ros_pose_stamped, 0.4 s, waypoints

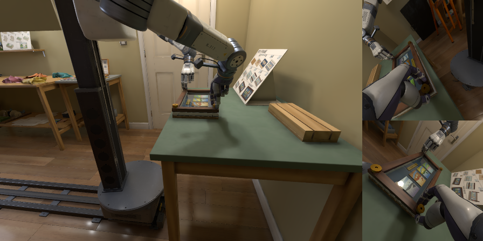R 480 -242 866, 0 0 -100, 4 100 0, 34, tips 15 22 124, 24 71 126, 6 71 125, -10 40 66, -21 39 60. L 384 131 867, 0 1 -100, 22 98 1, 34, tips 15 -22 124, 24 -72 125, 6 -71 126, -10 -40 66, -21 -39 60. Base. Camera 303 -887 1078, 4 92 -40, 100 -6 -3
right_pose: {position: {x: 0.4800, y: -0.2422, z: 0.8664}, orientation: {x: -0.020, y: -1.000, z: -0.002, w: 0.001}}
right_gripper: {position: 0.0340}
right_thumb: {thumb_x: 0.0154, thumb_y: 0.0222, thumb_z: 0.1244}
right_index: {index_x: 0.0241, index_y: 0.0710, index_z: 0.1258}
right_middle: {middle_x: 0.0061, middle_y: 0.0714, middle_z: 0.1253}
right_ring: {ring_x: -0.0098, ring_y: 0.0405, ring_z: 0.0662}
right_little: {little_x: -0.0210, little_y: 0.0389, little_z: 0.0597}
left_pose: {position: {x: 0.3838, y: 0.1309, z: 0.8670}, orientation: {x: -0.109, y: -0.994, z: -0.004, w: 0.001}}
left_gripper: {position: 0.0342}
left_thumb: {thumb_x: 0.0149, thumb_y: -0.0223, thumb_z: 0.1241}
left_index: {index_x: 0.0238, index_y: -0.0715, index_z: 0.1253}
left_middle: {middle_x: 0.0058, middle_y: -0.0715, middle_z: 0.1256}
left_ring: {ring_x: -0.0099, ring_y: -0.0398, ring_z: 0.0659}
left_little: {little_x: -0.0211, little_y: -0.0394, little_z: 0.0597}
base: {forward: 0.0000, left: 0.0000, turn_left: 0.000}

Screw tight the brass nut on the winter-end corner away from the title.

right_pose: {position: {x: 0.4801, y: -0.2423, z: 0.8676}, orientation: {x: 0.306, y: -0.952, z: 0.000, w: 0.003}}
right_gripper: {position: 0.0341}
right_thumb: {thumb_x: 0.0149, thumb_y: 0.0216, thumb_z: 0.1243}
right_middle: {middle_x: 0.0060, middle_y: 0.0722, middle_z: 0.1253}
right_ring: {ring_x: -0.0098, ring_y: 0.0405, ring_z: 0.0661}
right_little: {little_x: -0.0207, little_y: 0.0388, little_z: 0.0597}
left_pose: {position: {x: 0.3824, y: 0.1310, z: 0.8672}, orientation: {x: 0.214, y: -0.977, z: -0.002, w: 0.000}}
left_gripper: {position: 0.0341}
left_thumb: {thumb_x: 0.0148, thumb_y: -0.0224, thumb_z: 0.1240}
left_index: {index_x: 0.0242, index_y: -0.0722, index_z: 0.1258}
left_middle: {middle_x: 0.0058, middle_y: -0.0723, middle_z: 0.1248}
left_ring: {ring_x: -0.0099, ring_y: -0.0399, ring_z: 0.0662}
left_little: {little_x: -0.0216, little_y: -0.0392, little_z: 0.0590}
base: {forward: 0.0001, left: 0.0000, turn_left: 0.000}
